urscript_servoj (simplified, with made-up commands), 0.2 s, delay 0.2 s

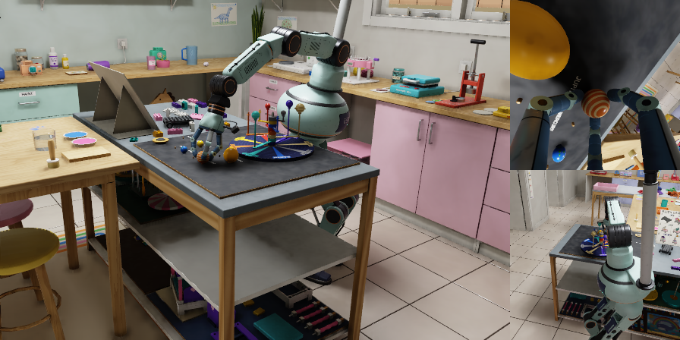R joints 104 77 44 13 38 5, -229 -766 799, -9 -39 -92, -43 -81 39, 41, tips 0 -28 147, 25 15 147, -24 14 147. Torso joints 260. Base. Camera 638 -2156 1331, -41 85 -34, 90 44 2
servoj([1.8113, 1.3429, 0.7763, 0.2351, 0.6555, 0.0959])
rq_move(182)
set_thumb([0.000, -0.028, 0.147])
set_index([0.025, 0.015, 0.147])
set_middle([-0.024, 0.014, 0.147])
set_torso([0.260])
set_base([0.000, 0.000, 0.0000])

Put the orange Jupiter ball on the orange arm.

rq_move(212)
set_thumb([0.000, -0.019, 0.144])
set_index([0.015, 0.009, 0.143])
set_middle([-0.013, 0.008, 0.143])
